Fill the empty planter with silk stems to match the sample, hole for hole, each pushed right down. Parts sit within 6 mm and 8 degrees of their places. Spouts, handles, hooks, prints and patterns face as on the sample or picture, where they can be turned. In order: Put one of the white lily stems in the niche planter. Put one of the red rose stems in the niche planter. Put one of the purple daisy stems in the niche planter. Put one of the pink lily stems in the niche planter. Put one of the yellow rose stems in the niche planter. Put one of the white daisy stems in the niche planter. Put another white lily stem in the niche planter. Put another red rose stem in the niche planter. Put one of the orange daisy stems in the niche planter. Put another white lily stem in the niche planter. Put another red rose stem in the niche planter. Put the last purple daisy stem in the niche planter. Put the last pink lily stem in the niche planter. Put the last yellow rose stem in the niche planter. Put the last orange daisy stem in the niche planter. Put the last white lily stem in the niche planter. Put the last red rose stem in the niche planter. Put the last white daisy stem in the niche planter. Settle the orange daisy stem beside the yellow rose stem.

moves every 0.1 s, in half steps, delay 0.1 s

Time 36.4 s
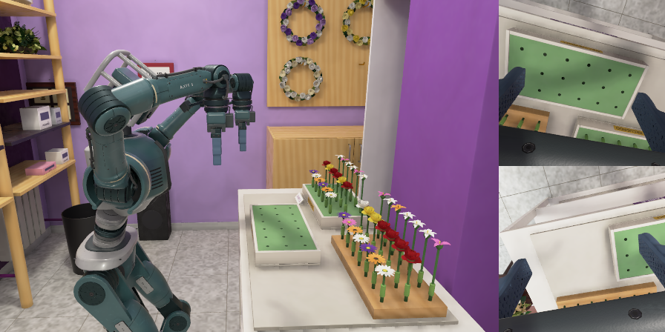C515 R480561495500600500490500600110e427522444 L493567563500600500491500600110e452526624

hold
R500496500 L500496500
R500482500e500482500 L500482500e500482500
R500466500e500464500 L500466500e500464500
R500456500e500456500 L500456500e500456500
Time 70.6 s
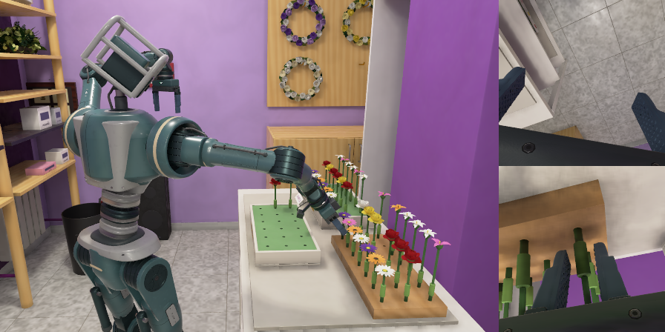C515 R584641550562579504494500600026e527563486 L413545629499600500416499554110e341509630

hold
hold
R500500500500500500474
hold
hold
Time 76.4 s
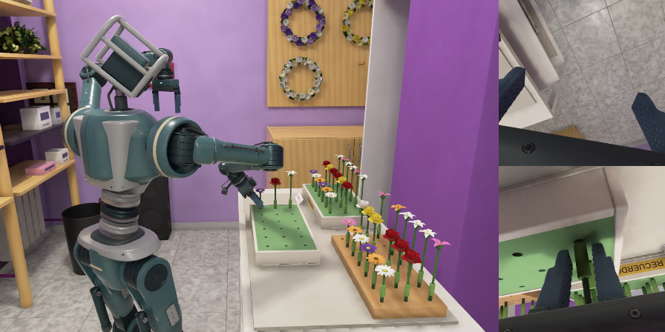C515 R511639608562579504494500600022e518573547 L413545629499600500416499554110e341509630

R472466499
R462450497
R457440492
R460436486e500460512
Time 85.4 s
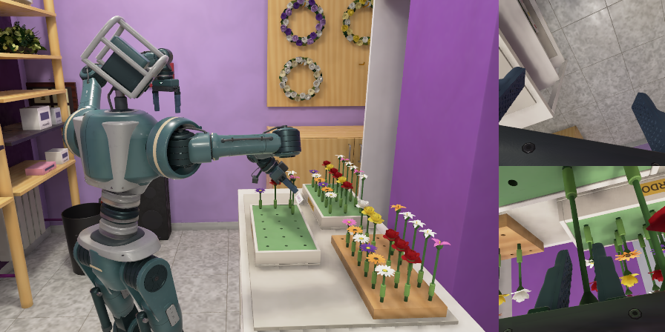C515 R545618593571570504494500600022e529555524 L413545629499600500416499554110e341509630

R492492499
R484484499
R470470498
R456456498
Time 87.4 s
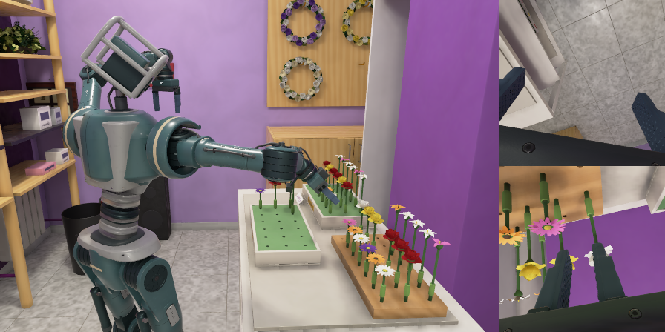C515 R576611544570571505494500600022e521558471 L413545629500600500416500554110e341509630

R565534457
R560542475
R555548490
R553550502
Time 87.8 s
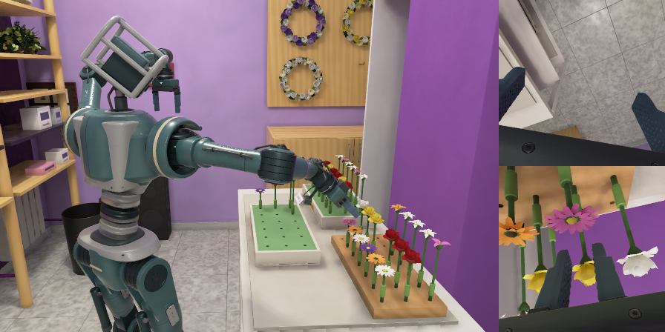C515 R590619535570571505494500600022e519558468 L413545629500600500416499554110e341509630

R546546505
R538540503e520498536
R528528501e513498527
R516516501e509500516
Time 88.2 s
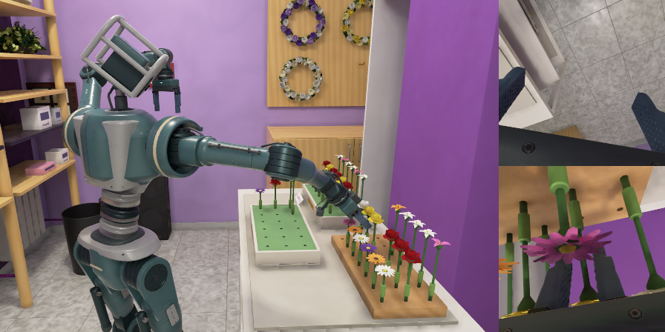C515 R600629536570571505494500600022e523558476 L413545629500600500416499554110e341509630

R506506501e505500507
hold
hold
hold
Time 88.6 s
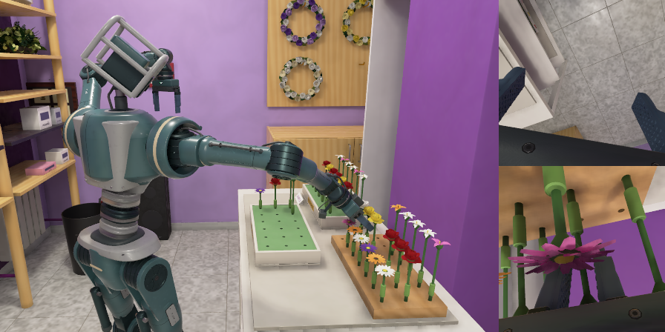C515 R601630536570571505494500600022e524558479 L413545629499600500416499554110e341509630

R500500500500500500478
hold
hold
hold
hold
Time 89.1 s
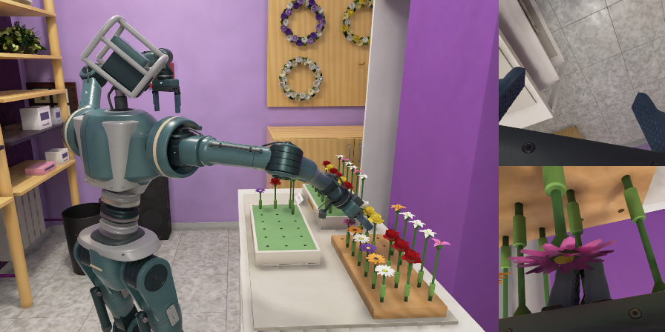C515 R601630536570571505494500600006e524558479 L413545629499600500416499554110e341509630

hold
R500496500
R500488500
R500470500
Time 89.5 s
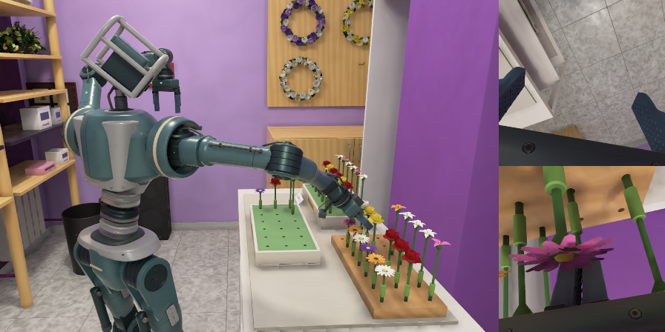C515 R601630536570571505494500600004e524558479 L413545629499600500416499554110e341509630

R500448500
R495434503
R486430512
R469436525
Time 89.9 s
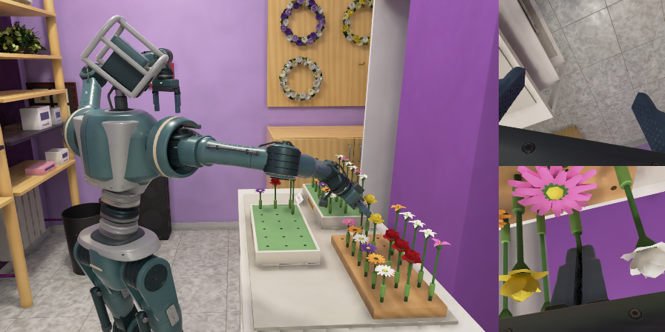C515 R601618537570571505494500600004e523557475 L413545629499600500416499554110e341509630

R452450540
R436462549
R426474557
R421482562
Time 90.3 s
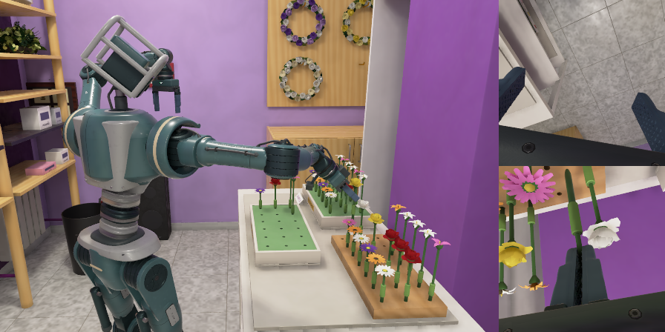C515 R589607546571571505493500600003e522557474 L413545629499600500416499554110e341509630

R419484564
R419484564e517482548 Le502500500
R419484564
R421482562
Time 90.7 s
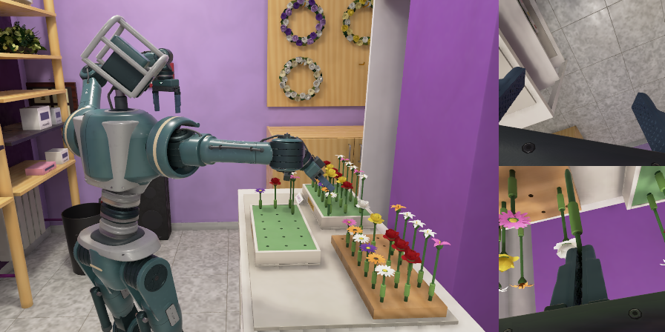C515 R571604560571571505493500600003e526554482 L413545629499600500416499554110e341509630

R421486562500500500500
R419484564
R419486562e509478581
R421490562e504476588
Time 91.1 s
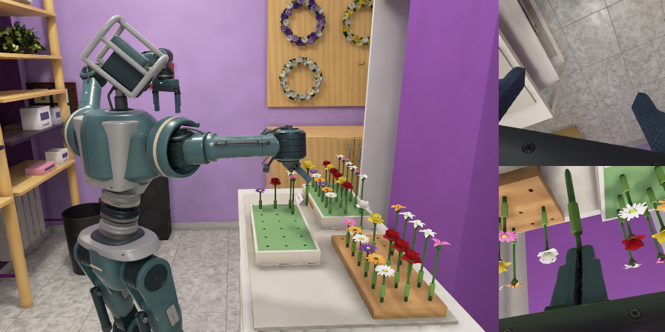C515 R553600574571571505494500600003e529551497 L413545629499600500416499554110e341509630

R421498562
R428516556
R438536549
R449550541
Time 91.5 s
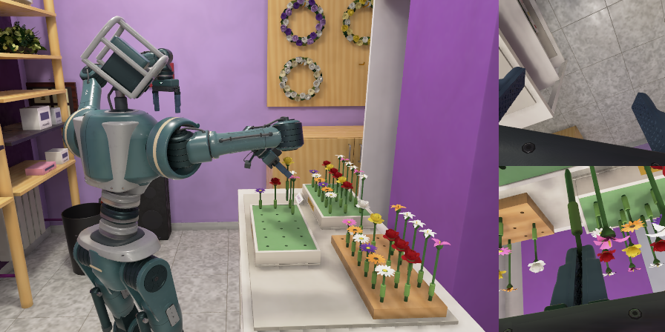C515 R536602587570571504494500600003e529548516 L413545629499600500416499554110e341510630

R464554528
R479548516
R491532506e497510516
R498516502e499502506
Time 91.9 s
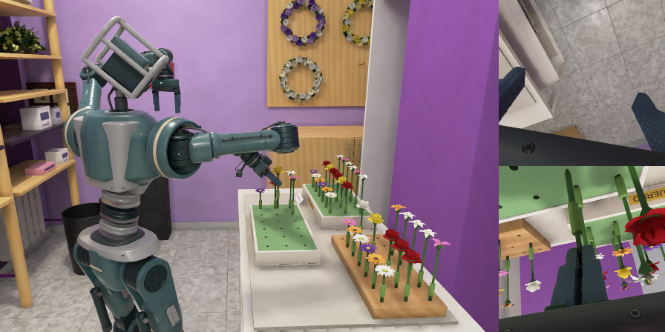C515 R529612592570571504494500600003e528553528 L413545629499600500416499554110e341510630

Re500500500
hold
hold
hold
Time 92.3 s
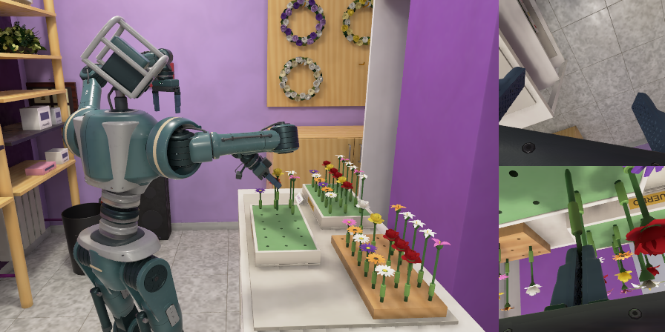C515 R529614592570571504494500600003e527553529 L413545629499600500416499554110e341510630

R500508500
R500518500
R500522500
R500524500
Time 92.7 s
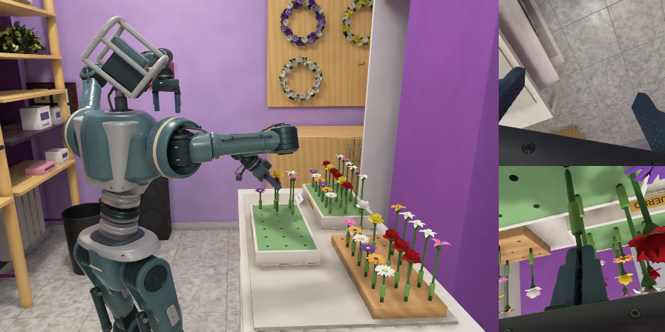C515 R529616592570571504494500600003e527554529 L413545629499600500416499554110e341509630

R500534500
R500542500
R500546500e496518511
R500548500e496516511
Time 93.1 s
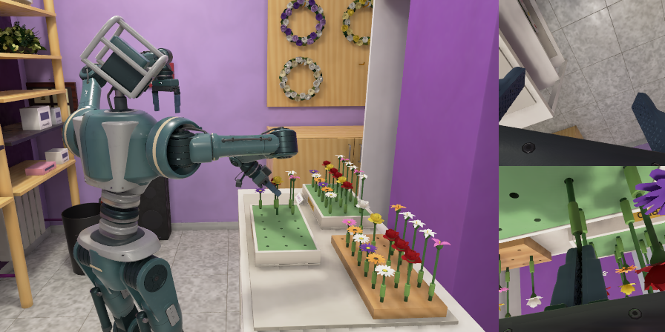C515 R529623592571571504494500600003e527558530 L413545629500600500416499554110e341509630

R500540500
R500530500
R500520500
hold
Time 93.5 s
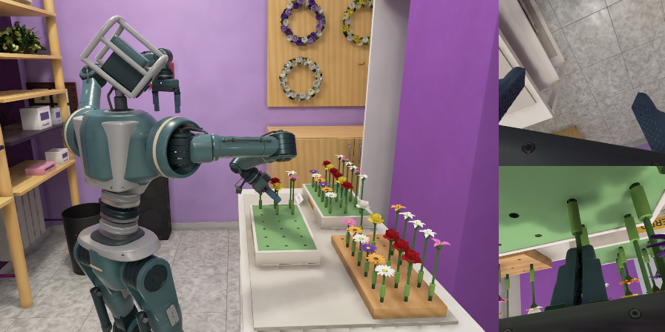C515 R529628593571570504494500600004e526560532 L413545629500600500416500554110e341509630

hold
R502508498500500502523
R502502498
R502496500
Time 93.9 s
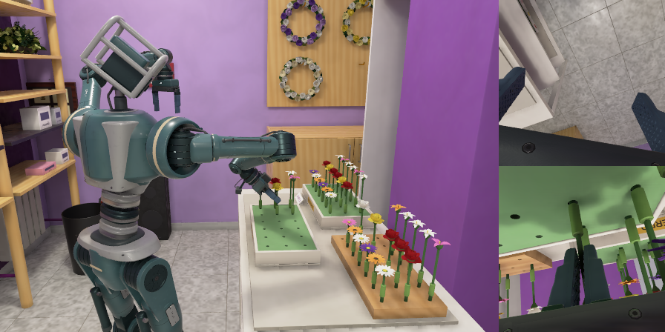C515 R529629592571570504494501600011e526561533 L413545629499600500416499554110e341509630

hold
hold
R498498500
R492492500
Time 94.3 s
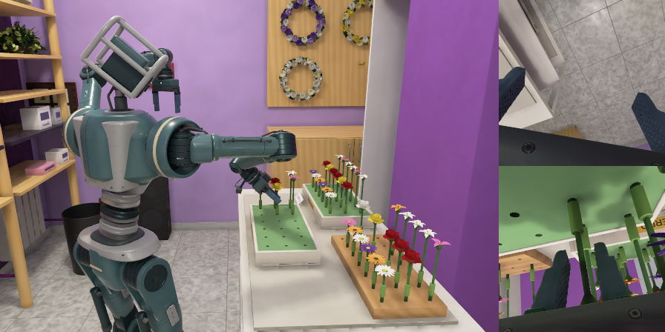C515 R529628592571571504494500600026e526560532 L413545629499600500416499554110e341509630

R484484499
R468468498
R456454496
R451448493e497476514
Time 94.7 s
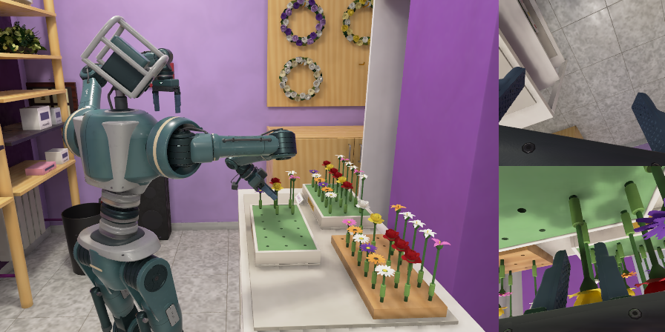C515 R523623592571571504494500600026e526559533 L413545629499600500416499554110e341509630

R454448487e496474509
R475460471500500500500e505482487
R503476452e515488456
R531492433500500502500e521490423
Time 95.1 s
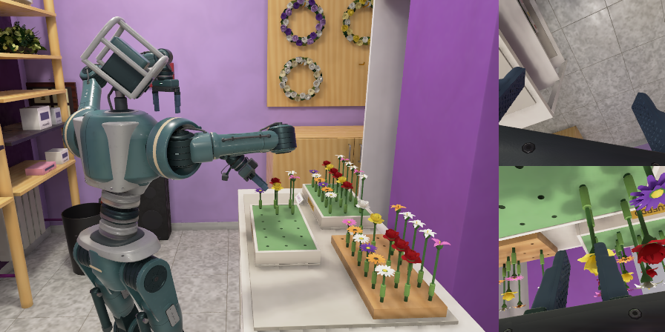C515 R516613587571571505493500600026e526555533 L413545629499600500416500554110e341510630

R552504418e523496392
R560510412499500504500e516502371
R560512410499500506500e503504364
R562512410
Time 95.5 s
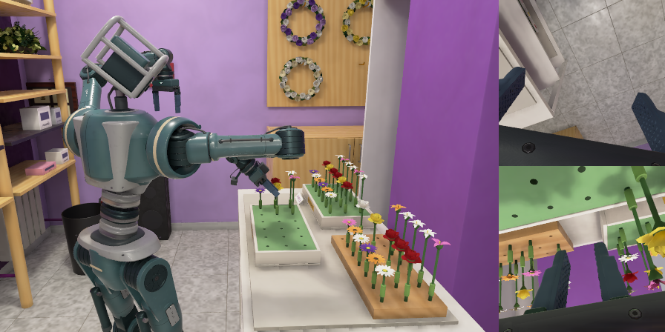C515 R527614569569572505493500600026e530553511 L413545629499600500416500554110e341509630

R562512412499502504500
R562512410499502506500
R562512408499500506500
R562512408499500504500
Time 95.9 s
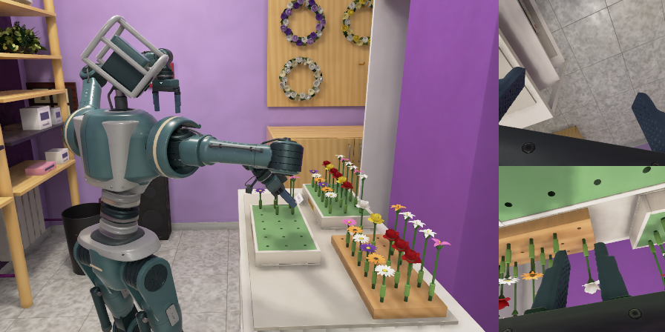C515 R541616549566575504494500600026e525556481 L413545629499600500416500554110e341509630

R562512410499502504500
R562512410499502506500e430520409
R560512412499500506500
R560512410499500504500
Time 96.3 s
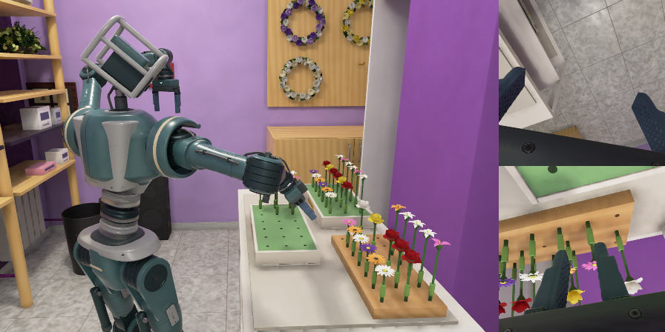C515 R554619529563578504494500600026e511560457 L413545629499600500416500554110e341509630

R562512412499500504500
R560516418
R558520430e470508478
R556530450
